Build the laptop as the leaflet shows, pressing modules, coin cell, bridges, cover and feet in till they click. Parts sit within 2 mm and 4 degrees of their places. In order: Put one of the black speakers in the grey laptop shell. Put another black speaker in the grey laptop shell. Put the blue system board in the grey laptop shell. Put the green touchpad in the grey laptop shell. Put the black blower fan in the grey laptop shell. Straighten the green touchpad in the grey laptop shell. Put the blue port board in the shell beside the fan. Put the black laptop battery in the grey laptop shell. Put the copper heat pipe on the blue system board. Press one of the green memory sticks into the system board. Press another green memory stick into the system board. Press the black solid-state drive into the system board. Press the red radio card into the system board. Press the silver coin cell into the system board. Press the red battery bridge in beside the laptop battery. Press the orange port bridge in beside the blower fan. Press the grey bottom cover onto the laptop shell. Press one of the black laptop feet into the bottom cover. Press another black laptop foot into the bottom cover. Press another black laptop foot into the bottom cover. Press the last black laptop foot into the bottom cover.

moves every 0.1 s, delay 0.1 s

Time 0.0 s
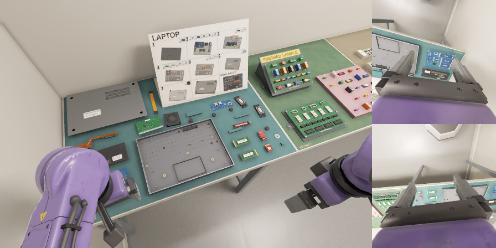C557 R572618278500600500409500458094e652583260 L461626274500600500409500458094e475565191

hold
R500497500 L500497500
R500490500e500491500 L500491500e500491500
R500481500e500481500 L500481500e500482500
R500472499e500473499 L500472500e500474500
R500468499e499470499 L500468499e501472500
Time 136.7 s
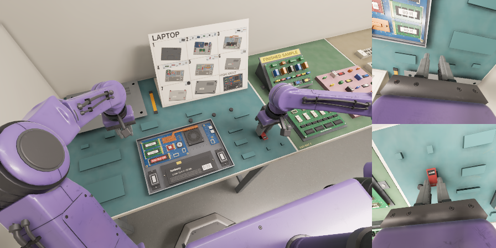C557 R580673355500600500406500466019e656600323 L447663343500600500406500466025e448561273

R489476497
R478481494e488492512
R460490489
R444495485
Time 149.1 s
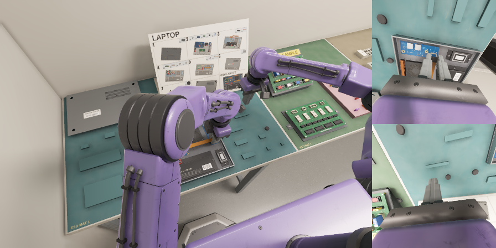C557 R565663384500600500406500466000e634596338 L529669342500600500533500406016e491562289

L499507501
L499510501500499500500
L500510501
L500510500
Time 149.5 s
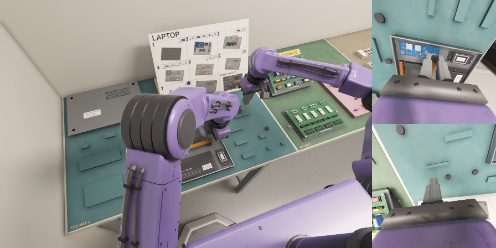C557 R565663384500600500406500466000e634596338 L529672343500600500534500406016e491563291

hold
hold
hold
hold
L500501500500500500510
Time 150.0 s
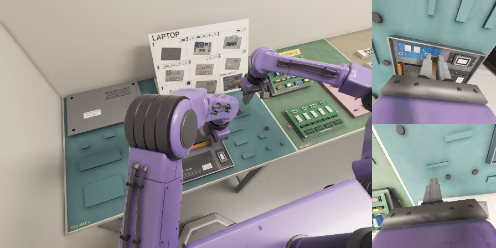C557 R565663384500600500406500466000e634596338 L529674343500600500534500406016e492564291

L500500500500500500506
hold
hold
L500497500
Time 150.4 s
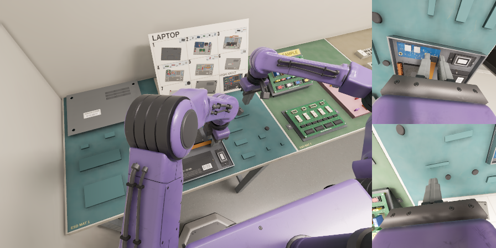C557 R565663384500600500406500466000e634596338 L529674343500600500534500406022e492564291

L500492500
L499485499
L498479499500501500500e491490494
R498500498500501500500 L490478496500505500500
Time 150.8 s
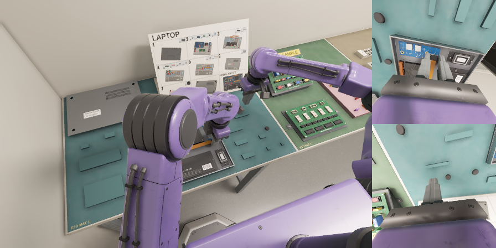C557 R565663384500600500406500466000e634596338 L529669342500600500534500406022e491562290

R495500495500502500500 L476483492500513500500
R485500487500505500500e496500502 L457491486500523500500
R470499475500508500500e489497505 L439496480500532500500
R455499462500512500500e481493508 L427499476499538500478e431493481
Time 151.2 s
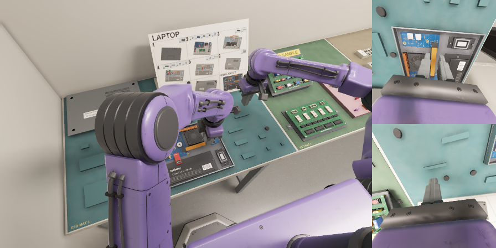C557 R561663381500600500404500470000e633596339 L518666339500600500514500401022e480558286

R444499452500516500500e472487510 L420500473499541500500e425497476
R438500447500518500500e464485511 L419500472499542500500e424502470
R437500444500519500500e457484511 L419500472500543501500e425507463
R436500444500519500500e451484510 L425502474500540501500e431512461
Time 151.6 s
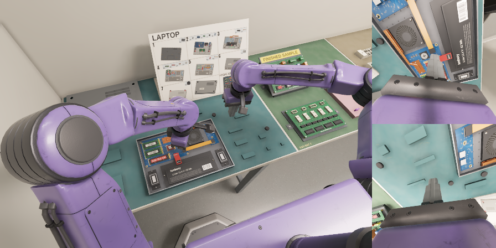C557 R543663364500600501401500489000e622591342 L492666329501600500467500406000e455557275

R437499444500519501500e447483508 L433504477500536501500e441515463
R438501446499518501500e444485505 L449508482499527501500e457515472
R443504450499517501500e445488502 L468511489499517501500
R454508460499513501500e452494500 L484513495
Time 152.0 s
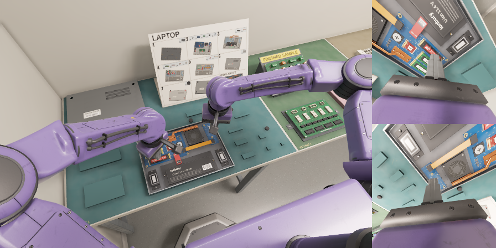C557 R523663345501600500400501510000e604586343 L474668321500600500437501422000e439562264

R469513473500509501500e466500500 L495512499500503501500
R483516485500505501500e480506501 L499509500
R493517493
R498514498
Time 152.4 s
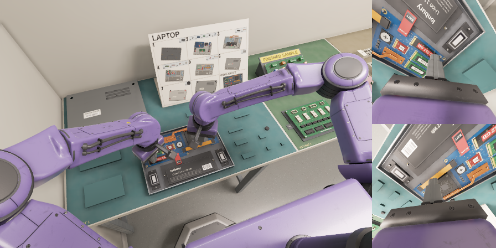C557 R515669337500600500402500518000e595586343 L473671321500600500435500424000e438564265

R500509500 L500500500
R500505500
hold
hold
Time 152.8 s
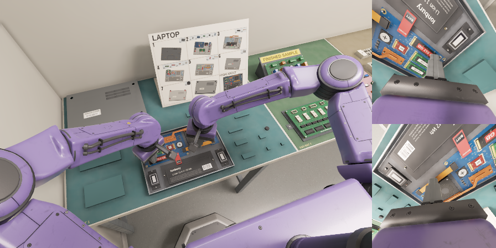C557 R515670337500600500402500518000e594588343 L473671321500600500435500424000e438564265

hold
L500501500
R500501501 L501503500
R500506501 L501507500
R500511501 L501510499
R501515500 L500511499
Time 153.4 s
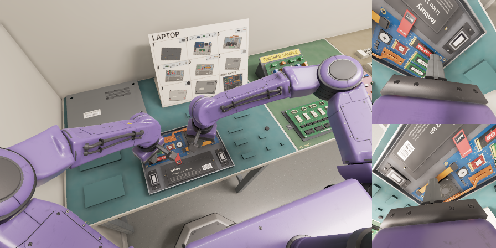C557 R515671337500600500402500518000e594588343 L473672321500600500435500424000e439564266

R501516500 L500510500
R500514500
R501515500
R501515500
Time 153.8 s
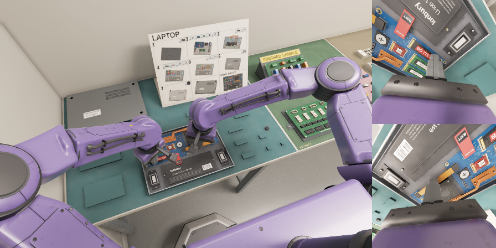C557 R515674337499600501402499518000e593589343 L473674321499600501435500424000e439564268

hold
R501514500
R501511500e499510502
R501507500e500505501 L500503500
R501502500e501501500 L500501500
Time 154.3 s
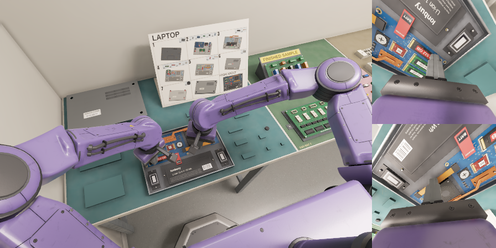C557 R515674337499600501402499518000e594590343 L473674321499600501435500424000e439565267

R501500500 L500500500
hold
hold
hold
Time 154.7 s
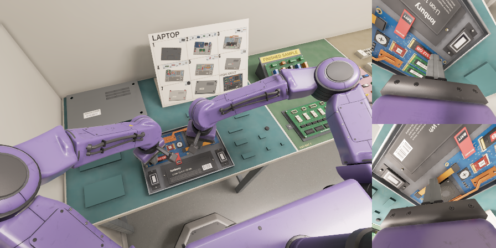C557 R515674337500600500402500518000e594589343 L473674321500600500435500424000e439565267

R501494500 L500492500
R500488500 L500484500
R498479502e502491498 L500475500
R494475506500498500500e499492498 L500472499
R481478521500494500500e488501499 L500479500
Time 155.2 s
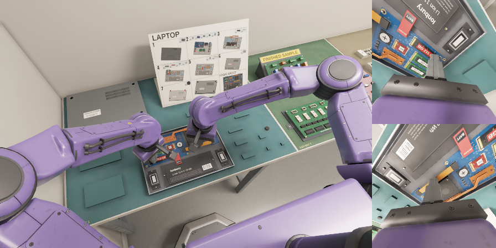C557 R515668338500600500402500518000e594587343 L473668321500600500435500424000e439562263

R466484537500489500500e472510499 L500488500
R454492552500484500500e456520498
R447497559500482500540e447527494
R447500560500482500540e440531488
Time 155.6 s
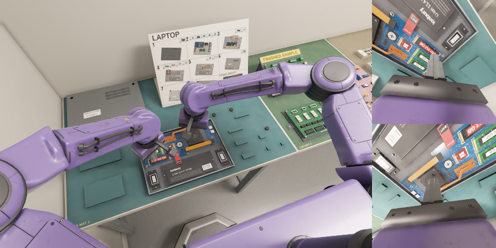C557 R504664349500600500400500505000e583591341 L473665321500600500435500424000e439561262

R451500555501483500540e436532481 L500500500
R464500540501487500540e449526480
R479501524501492501540
R490501510501496501526
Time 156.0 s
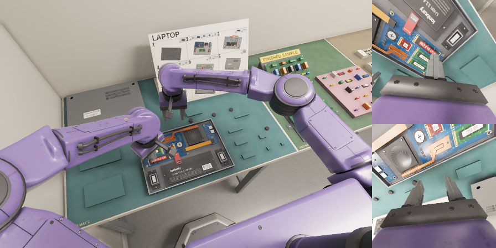C557 R488664365501600499401501488079e565600335 L473665321500600500435500424000e439561262

R497501504
hold
hold
hold
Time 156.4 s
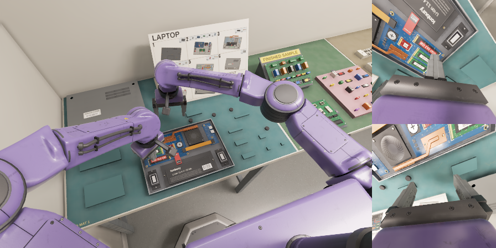C557 R487664367500600500401500485093e564601334 L473665321500600500435500424000e439561262

Le504496501
Le519485504
Le534474506
L501500500500500500500e546469507
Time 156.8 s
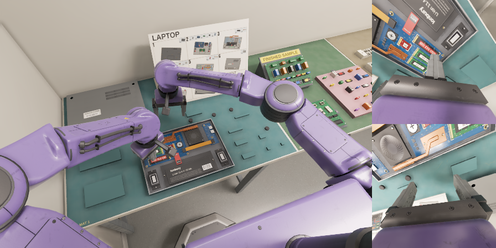C557 R487664367500600500401500485093e564601334 L473665321500600500435500424000e443557263

Le550471507
Le551475506
Le550480506
Le549484506
